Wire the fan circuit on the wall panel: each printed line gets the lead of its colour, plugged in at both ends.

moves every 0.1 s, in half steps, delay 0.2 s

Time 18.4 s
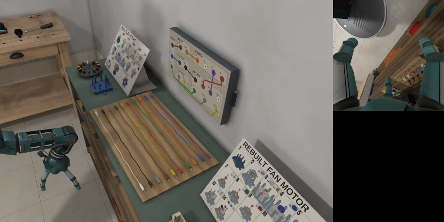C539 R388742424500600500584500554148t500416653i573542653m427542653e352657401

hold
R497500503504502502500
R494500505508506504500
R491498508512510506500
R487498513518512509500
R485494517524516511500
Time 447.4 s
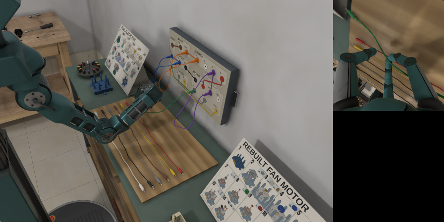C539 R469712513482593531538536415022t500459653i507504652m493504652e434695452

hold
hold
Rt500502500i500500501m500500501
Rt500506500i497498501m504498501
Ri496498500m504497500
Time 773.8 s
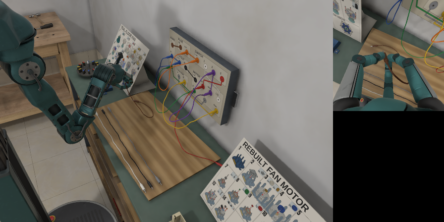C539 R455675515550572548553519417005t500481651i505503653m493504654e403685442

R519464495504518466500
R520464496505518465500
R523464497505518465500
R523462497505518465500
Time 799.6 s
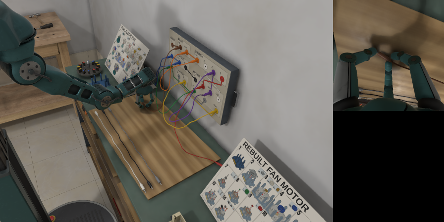C539 R470723535499600502535502406031t500460653i513508652m486508652e430664470

Rm508495499
R501504502t500501499i496498499m510495498
Rt500500501i495497499m509495497
Ri497498499m505497496
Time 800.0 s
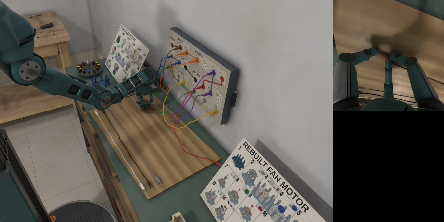C539 R470723534499600502535502406022t500459652i509505653m494503653e430664470

Rt500501501i499499499m499500497
Rm498501498
Rt500502500m498501499
Rm499501501
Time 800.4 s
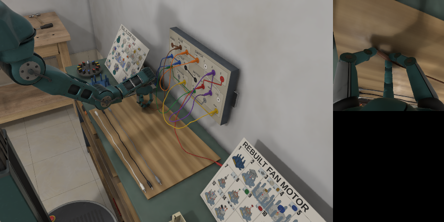C539 R470723535499600502535502406021t500460653i508505653m495503652e430664470

hold
Rt500500499
Ri498499499
Rt500499499i497498499
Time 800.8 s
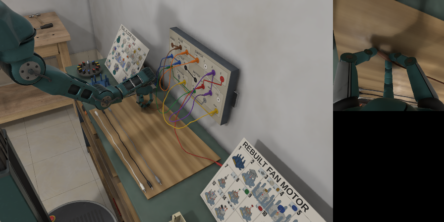C539 R470723535499600502535502406022t500461653i508505653m493504653e430664470

Ri496498498m500500499
Ri497498499
R500502500503500500500t500500501i499499499
R500500497515500506500t500501502
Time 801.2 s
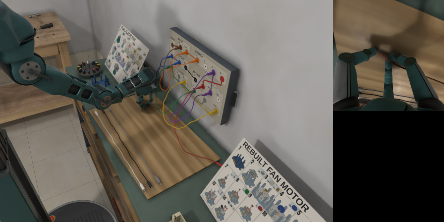C539 R470723535499600502535502406022t500460651i507504652m493504652e430664470

R500500497524500511500t500502502m501500500
R502498499519500508500t500501501i500500501
hold
Rt500499499
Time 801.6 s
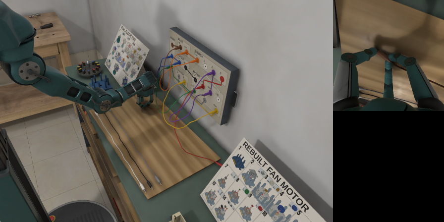C539 R470723535495599513534514407021t500460653i507504652m492504652e430666467

Ri500500499
R500502500
hold
R500500500503500500500t500503500i497498500m503499500
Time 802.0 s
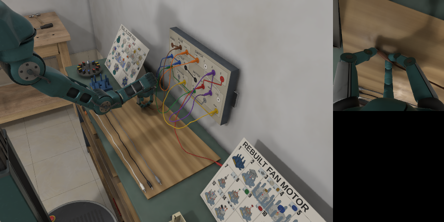C539 R470723535495599515534515407022t500460653i507504653m492505653e430667466

R502500499515500506500t500505500i496498500m504498500
R500498497527500511500t500505500
R500498497534500514500t500505500
R500498497535500515500t500505500
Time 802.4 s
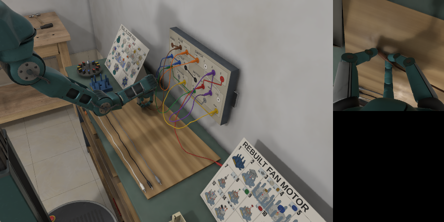C539 R470723535492597521534523409017t500463653i506503653m494503653e430667464

R500498497535500515500t500505500
R500500497535500515500t500505500
R502502499535500515500t500505500
R502500499535500515500t500505500i494497499m506497499
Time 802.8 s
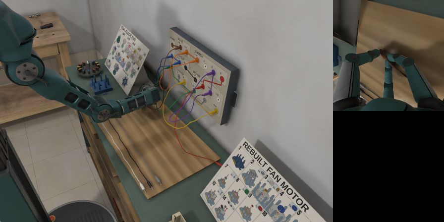C539 R470722535483587545530548418013t500469653i506503653m494503653e431670458

R502500499535498515500t500505500
R500500500534500514500t500505500
R500500500522500508500t500505500i498499498m502499498
R500500500t500505500i499500498
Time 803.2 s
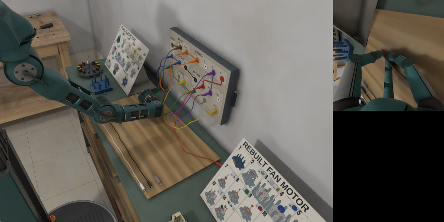C539 R470722535475571566525571434009t500475653i506503655m494504655e435669455

Rt500505500i500500498m501500498
Rt500505500
Rt500505500
Rt500505500
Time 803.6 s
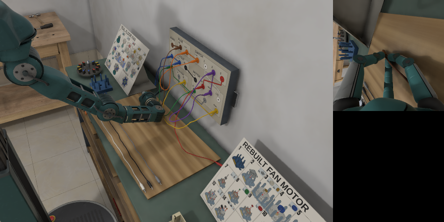C539 R470721536474566571523576439005t500482653i506504654m494503654e438666455

Rt500501500i498499499m502499499
Rt500506497i492496495m508496495
Rt500510495i487492492m513492492
Rt500512494i484491490m516491490
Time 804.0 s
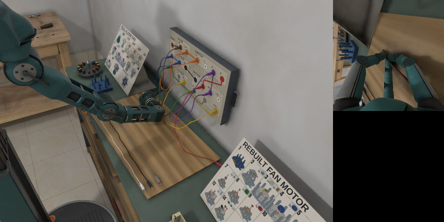C539 R470721536473566571523575439003t500484653i506503653m495503653e438666456

R499492498
R495484497m516491490
R493474495
R491468495
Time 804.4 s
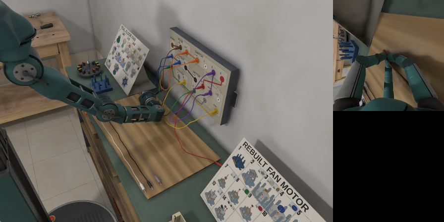C539 R470720535473566570523575439000t500485652i505503653m496503653e438667455

R492476496
R496490498
hold
hold
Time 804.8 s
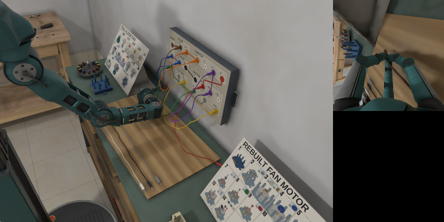C539 R468715534474566570523575438000t500486652i505503653m496502653e432672452

hold
hold
R487500506
R472502513
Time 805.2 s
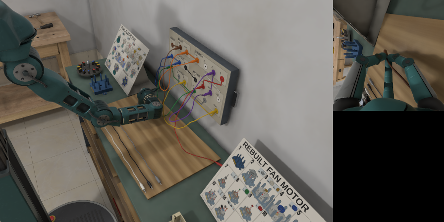C539 R468715535473566570523575438000t500486652i505503653m496503653e432672452

R456502512
R446500510
R443496503
R444492494
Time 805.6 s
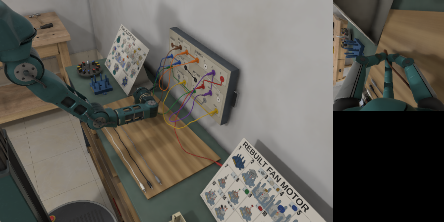C539 R462716537474566570523575438000t500486652i505503653m496503653e428674452

R446490487
R449488485
R459490484
R470492485
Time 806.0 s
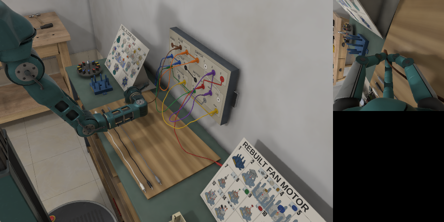C539 R450714536474566570523575438000t500486652i505503653m496503653e417681447

R482494491501500502500
hold
R500500500
hold
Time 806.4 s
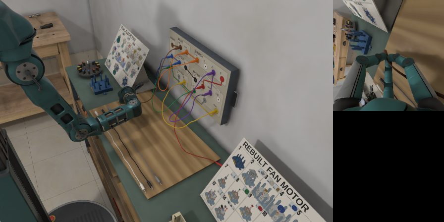C539 R444712533474566571523576439000t500486652i505503653m495503654e410684443

hold
hold
R496484501498500494500
R491466502493502488500
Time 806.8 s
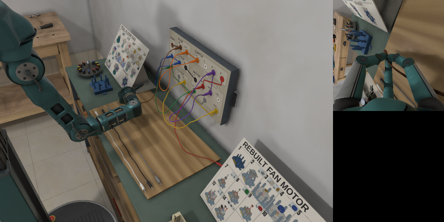C539 R444712534473565571523576439000t500486652i505503653m495503654e410684443

R490452503488504482500
R491442502487504477500
R493434501486504473500
R494430499485506469500
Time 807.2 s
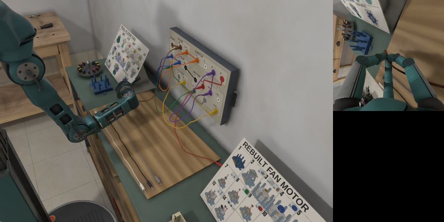C539 R443705534481572567529569434000t500486652i505503653m496503653e408684443

R497432500485508466500
R499436498487508464500
R503440497487508464500
R506442498488508463500
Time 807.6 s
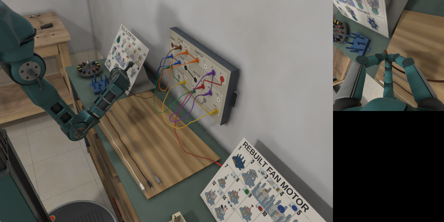C539 R443691534502581558540553425000t500486652i505503653m496503653e407684445

R507444499489510465500
R509446498491510464500
R512450498493510462500
R512452498494510464500
